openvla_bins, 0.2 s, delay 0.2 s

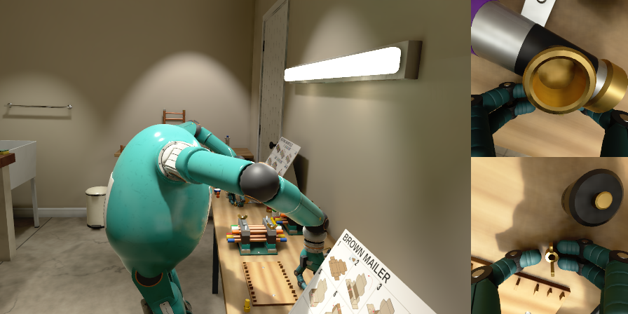R 227 419 1089, -4 98 18, 54 18 -83, 18, tips 0 -18 130, 12 17 131, -12 17 131. L 6 258 1891, -4 98 19, 50 19 -84, 31, tips 0 24 129, 12 -23 131, -12 -24 130. Base. Camera 607, 3 -98 -19

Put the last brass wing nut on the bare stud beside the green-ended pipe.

128 128 128 128 128 128 36 128 128 128 128 128 128 128 128 128 128 127 129 128 128 128 62 128 128 128 128 128 128 128 128 128 128 128 128
